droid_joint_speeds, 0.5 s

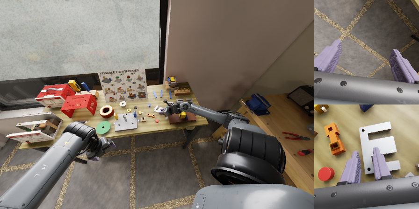R joints -22 49 8 91 -28 -16 -128, 453 -535 880, 68 0 -73, 0 -100 0, 26. L joints 97 -5 -119 67 -65 18 -35, 533 -39 1030, 1 -1 -100, -33 -94 1, 94. Torso joints 544. Base. Head -58 52. Camera 200 -64 1671, 33 -52 -79, -85 -53 0

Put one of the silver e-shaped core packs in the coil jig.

[0.04, -0.02, -0.04, -0.05, 0.02, 0.02, -0.03, 1.00, 0.00, 0.00, 0.00, 0.00, 0.00, 0.00, 0.00, 0.00, 0.000, 0.000, 0.000, 0.000, 0.00, 0.00]
